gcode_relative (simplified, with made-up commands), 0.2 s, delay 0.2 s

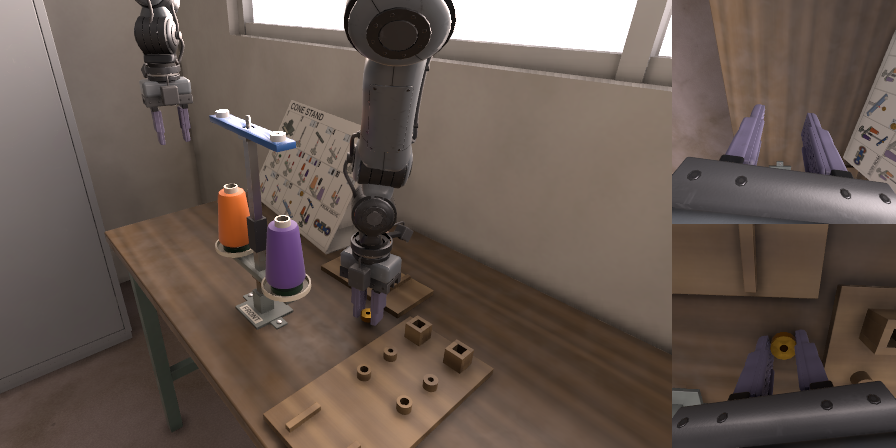R 420 -131 24, 0 0 -100, 30 -95 0, 27. L 282 382 253, 0 0 -100, 99 -13 0, 42. Base. Camera -9 -592 528, 54 70 -46, 80 -61 1

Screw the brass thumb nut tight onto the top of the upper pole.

T1 G91 G1 X-6.8 Y7.0 Z41.0 A0.0 B0.0 C3.1 S0.3
